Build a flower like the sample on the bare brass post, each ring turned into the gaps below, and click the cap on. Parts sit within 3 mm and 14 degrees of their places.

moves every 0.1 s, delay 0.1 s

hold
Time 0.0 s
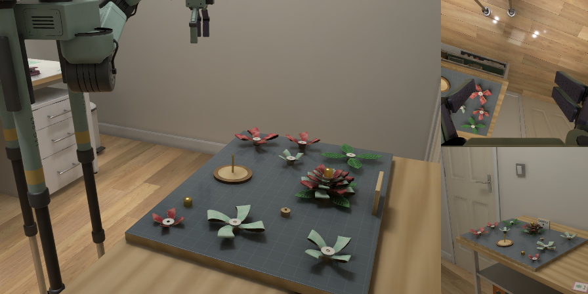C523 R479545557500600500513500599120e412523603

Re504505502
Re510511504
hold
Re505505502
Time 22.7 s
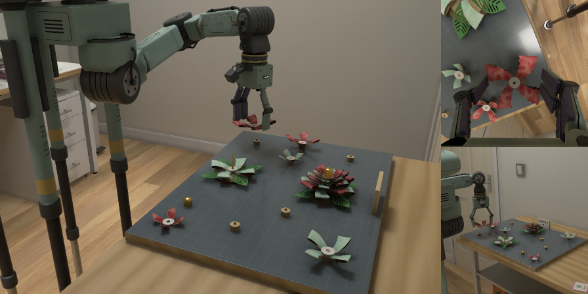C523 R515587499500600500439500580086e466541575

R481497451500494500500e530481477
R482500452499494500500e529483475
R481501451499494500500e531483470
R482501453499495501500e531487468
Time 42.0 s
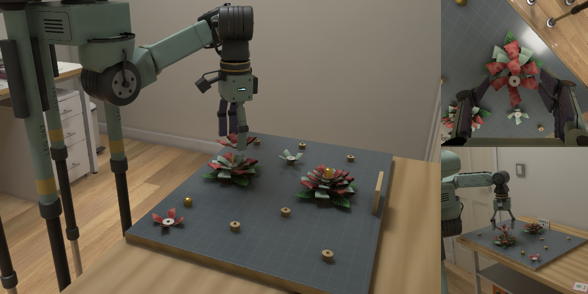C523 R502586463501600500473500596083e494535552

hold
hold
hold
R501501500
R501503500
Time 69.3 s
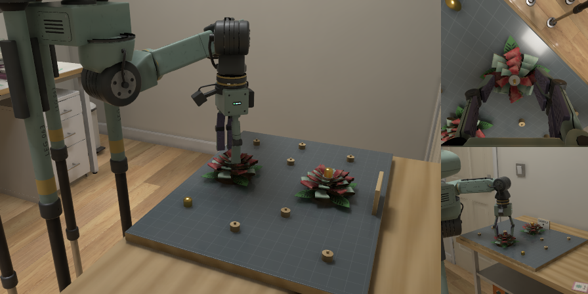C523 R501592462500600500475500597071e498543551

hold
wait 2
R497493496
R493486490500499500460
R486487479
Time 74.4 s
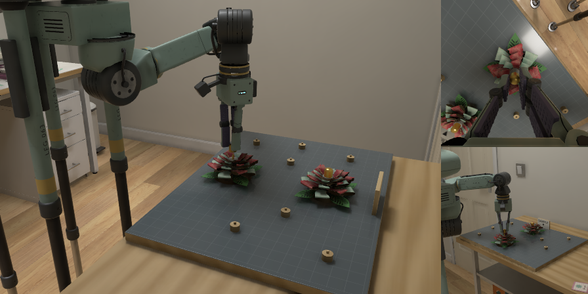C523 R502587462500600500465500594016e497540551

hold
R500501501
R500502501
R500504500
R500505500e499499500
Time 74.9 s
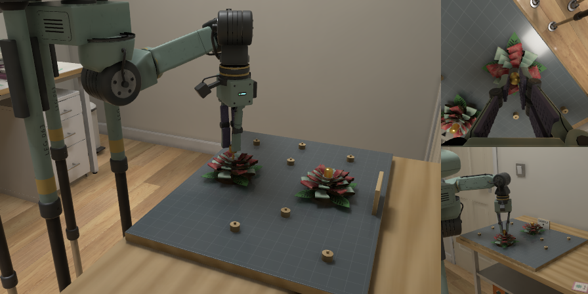C523 R502587463500600500465500594016e497540551

R500505500
R500505500
R500507500
R500508500
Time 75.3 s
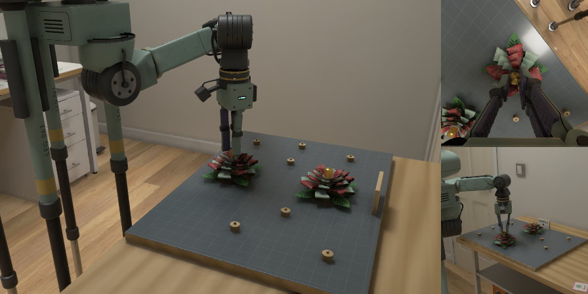C523 R502590462500600500465500594016e497540552

R500508500
R500509500
R500509500
hold
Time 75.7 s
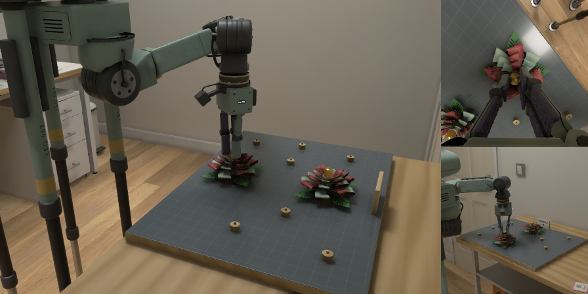C523 R502592462500600500465500594016e497542552

R500507501
hold
R500506501
R500503501
R500499501
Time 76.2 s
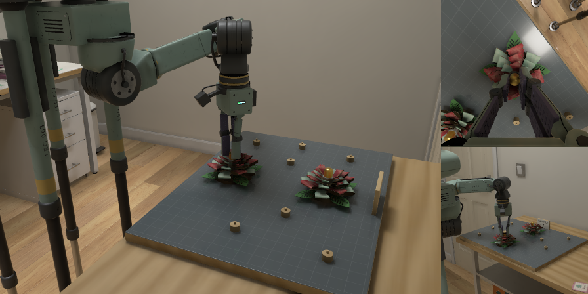C523 R502592462500600500465500594016e497542552

R500498501
R500497500
hold
hold
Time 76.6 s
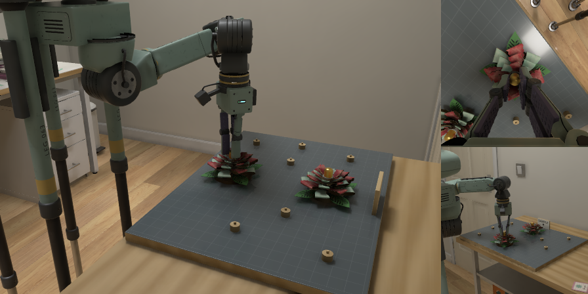C523 R502591462500600500465500594016e497542552

hold
R500501500
R500502500500500500510
R500502500500500500505
hold
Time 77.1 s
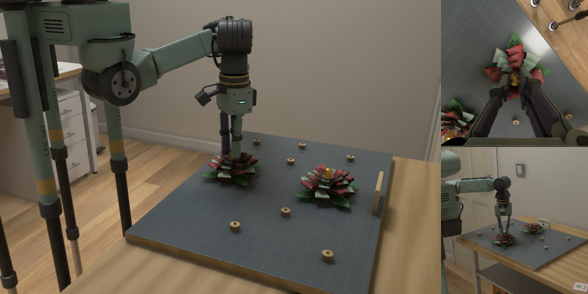C523 R502592462500600500465500594017e497542552

hold
R500499500
R500494500
R500487500500500500540
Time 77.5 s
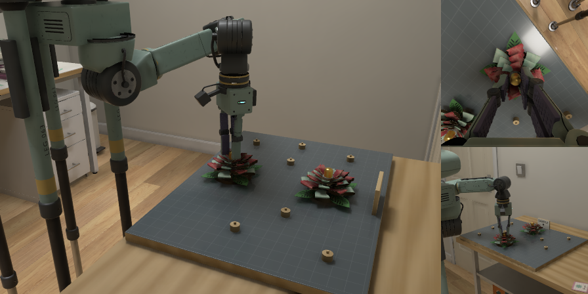C523 R502591462500600500465500594021e497542552

R499477500500500500540
R497469502500500500540
R491463505500500500540e492481502
R484462508500500500540e488479505
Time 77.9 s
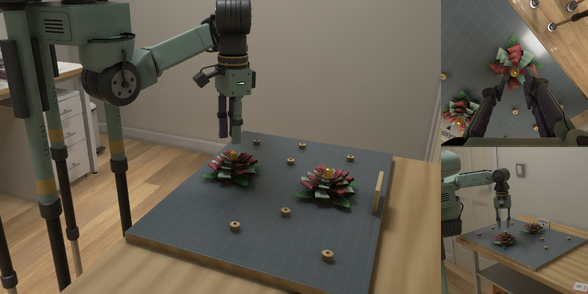C523 R501580463500600500465500594036e496538551

R477467510500500500540
R474476511
R479485510
R486493507
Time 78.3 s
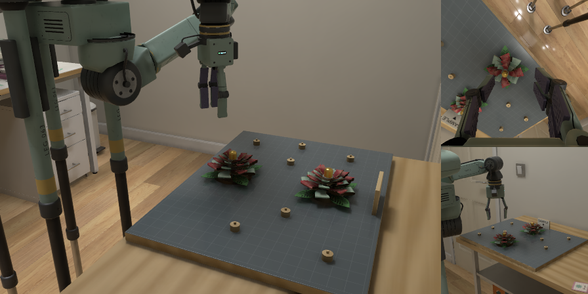C523 R491567467501600500465501594071e491530554

R492498504
hold
hold
hold
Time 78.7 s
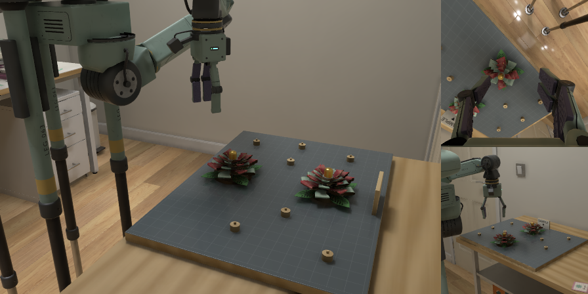C523 R488566469500600500465500594080e489529556

hold
hold
hold
hold
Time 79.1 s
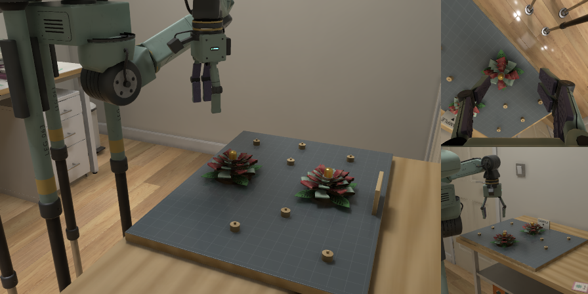C523 R488566469500600500465500594080e489530556

hold
hold
hold
hold
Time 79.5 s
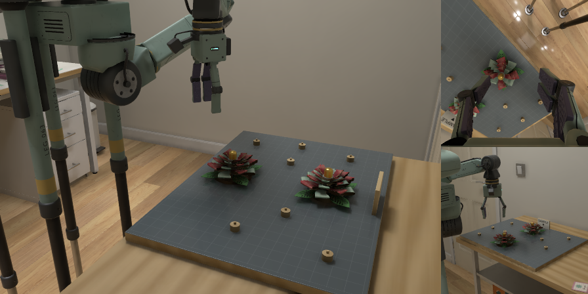C523 R488566469500600500465500594080e489530556

done
